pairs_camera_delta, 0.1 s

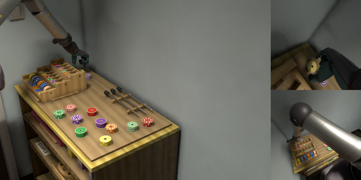R -320 -130 1824, 0 89 46, 54 -39 75, 43, tips 15 7 125, 15 86 126, 7 44 74, -10 40 66, -22 39 59. Base. Camera 784, 0 -89 -46

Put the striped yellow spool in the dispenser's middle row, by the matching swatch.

position x=+0 y=+8 z=+4 grip=-3 thumb thumb_x=+0 thumb_y=+3 thumb_z=+0 index index_x=+0 index_y=-3 index_z=+0 middle middle_x=+0 middle_y=+0 middle_z=+0 ring ring_x=+0 ring_y=+0 ring_z=+0 little little_x=+0 little_y=+0 little_z=+0 | base forward=+0 left=+0 turn_left=+0.0
